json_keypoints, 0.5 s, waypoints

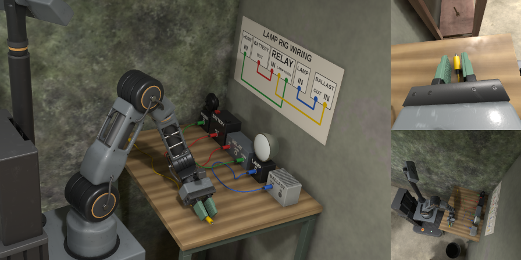R 385 -113 24, -3 -87 -50, -100 3 0, 24. Base. Camera -415 -1026 951, 54 69 -47, 81 -57 10
{"arm": {"points": [388.6, -9.2, 83.9, 407.4, -113.8, 23.9, 362.9, -112.4, 23.9]}, "base": [0.0, 0.0, 0.000]}

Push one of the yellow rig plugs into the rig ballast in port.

{"arm": {"points": [388.5, -9.1, 88.2, 395.1, -113.3, 28.3, 375.2, -112.7, 28.3]}}
